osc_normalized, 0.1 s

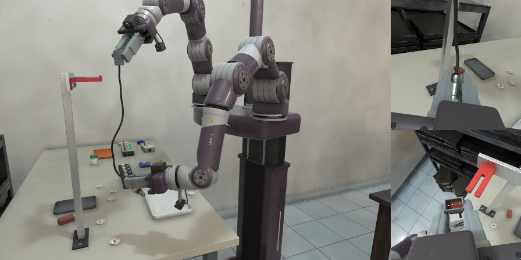R 553 91 557, 63 31 -71, 44 -90 0, 24. L 555 110 204, 62 -76 -18, -77 -63 0, 15. Base. Camera 810 797 513, -56 -80 -22, -82 58 0

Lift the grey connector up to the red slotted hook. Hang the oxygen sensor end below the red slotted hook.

[0.038, -0.017, -0.026, 0.000, 0.000, 0.000, 0.70, 0.053, -0.029, -0.034, -0.021, -0.007, 0.009, 1.00, 0.000, 0.000, 0.000]
